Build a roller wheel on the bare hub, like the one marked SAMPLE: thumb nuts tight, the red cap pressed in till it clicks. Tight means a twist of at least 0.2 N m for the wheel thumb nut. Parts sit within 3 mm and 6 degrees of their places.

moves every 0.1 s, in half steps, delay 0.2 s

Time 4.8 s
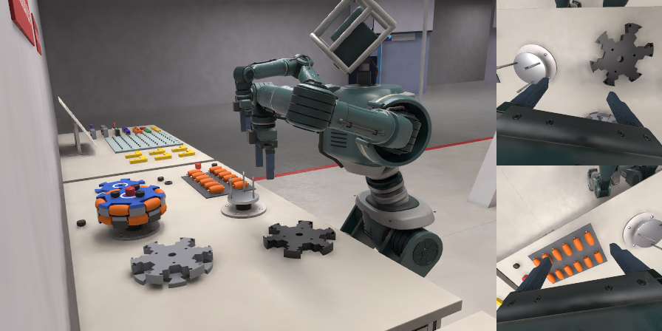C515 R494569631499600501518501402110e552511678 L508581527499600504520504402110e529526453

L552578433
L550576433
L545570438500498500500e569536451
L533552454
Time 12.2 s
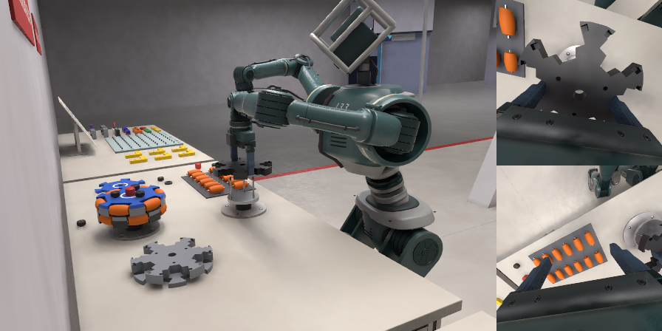C515 R494569631499600501518501402110e552511678 L490588566500600499543500410107e512530495

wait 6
L500500500
L498504500
L498506498
L500508498
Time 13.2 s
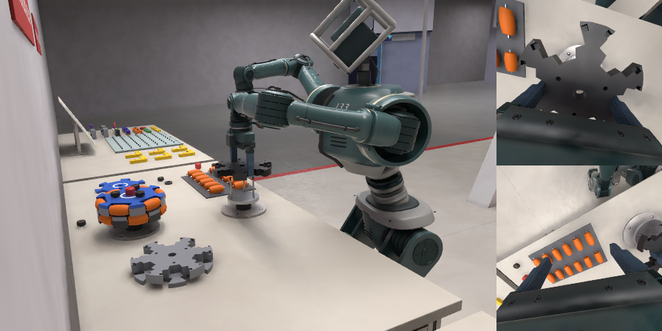C515 R494569631499600501518501402110e552511678 L490589566499600500543500410107e512530495

L500508498
L500510500
L500510500
L500508500
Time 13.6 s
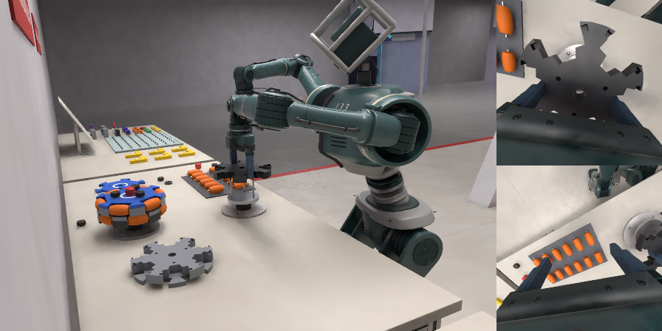C515 R494569631499600501518501402110e552511678 L490590566499600500543500410107e512531495

L500506498
hold
hold
hold
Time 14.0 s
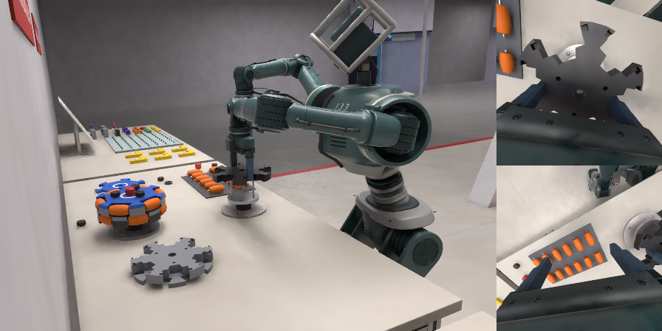C515 R494569631499600501518501402110e552511678 L490592566499600500543500410107e512532495

L500512500
L500526500
L500540498
L500548498
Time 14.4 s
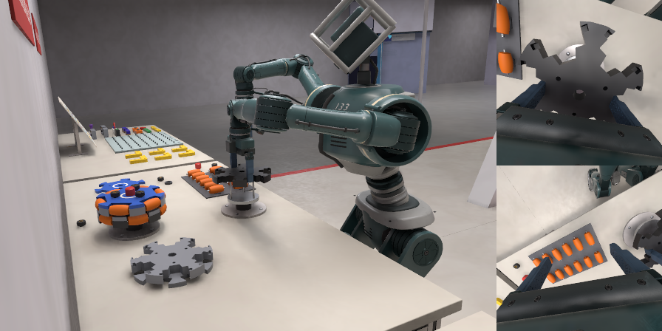C515 R494569631499600501518501402110e552511678 L490594566499600500543500410107e511533495

L500550498
L500548498
L500540498
L500528498
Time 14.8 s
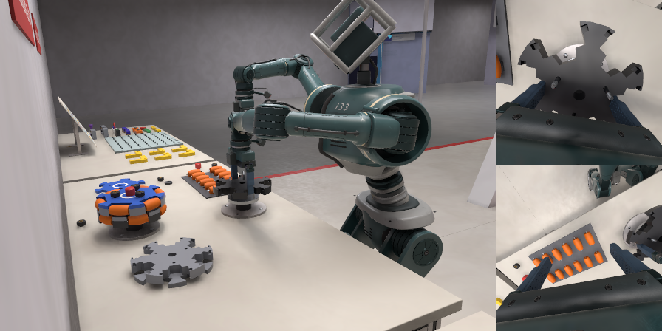C515 R494569631499600501518501402110e552511678 L490604566499600500543500410107e511538495

L500514498
hold
hold
L500498500500500500500
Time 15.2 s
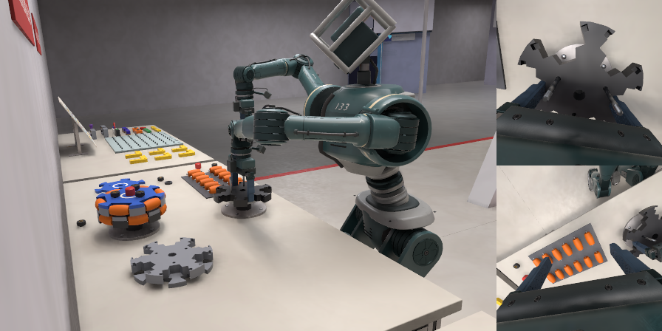C515 R494569631499600501518501402110e552511678 L490609566499600499543500410107e510541496

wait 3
L500500500500500500514
hold
L500496500
L500484500
L498472498502498500500
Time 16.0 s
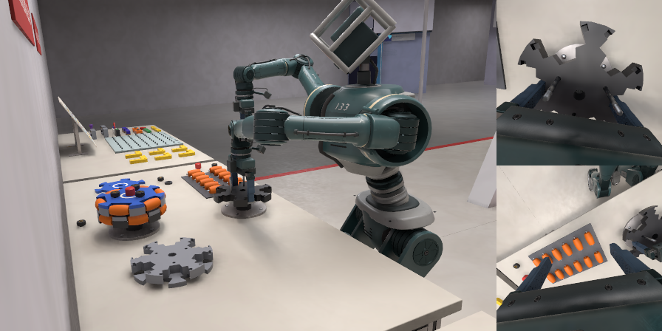C515 R494569631499600501518501402110e552511678 L490609566499600499543500410110e510541496

L489470496
L473470484500500500500
L445468458
L420462426
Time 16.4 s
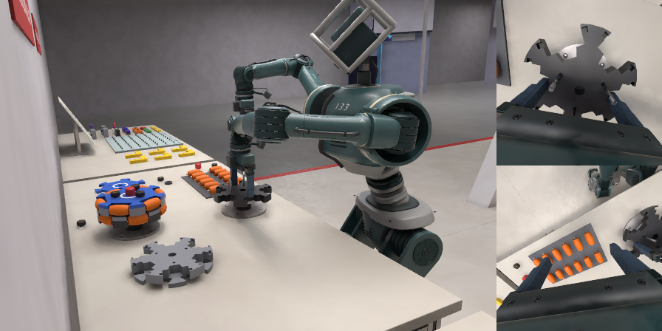C515 R494569631499600501518501402110e552511678 L489605566500600500543500410110e511539495

L399456386
L495504495502500500500 B500500500
hold
hold
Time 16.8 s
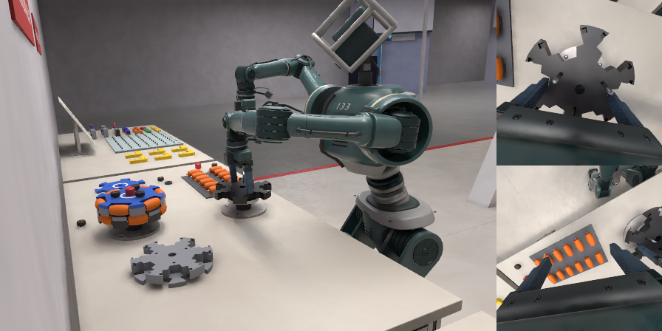C515 R495568632499600500518501402110e552511678 L489602566506600504542501409110e511539493

L493498495497500505500
hold
L493500497
L495500497499496504500
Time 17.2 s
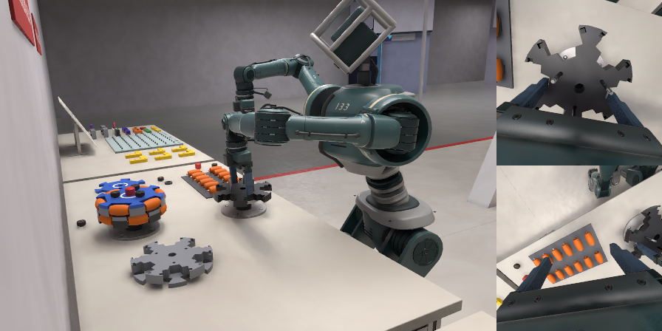C515 R494569631499600501518501402110e552511678 L489603566507600504541501409110e511540493

L496502499497496507500
L496502499495496507500
L498504500495496509500
L498506500495496509500
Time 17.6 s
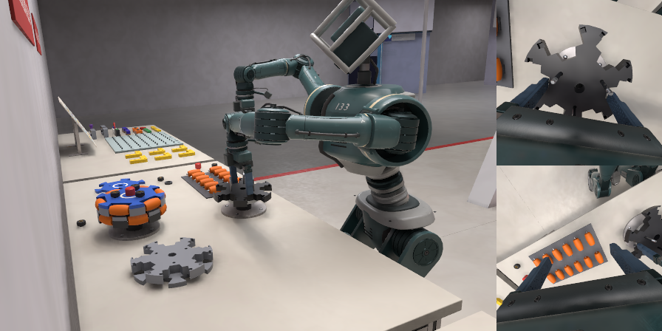C515 R494569631499600501518501402110e552511678 L489603566505600503541501409110e511540494

L498506500495496507500
L500502500497496505500
L500500500
L500498500
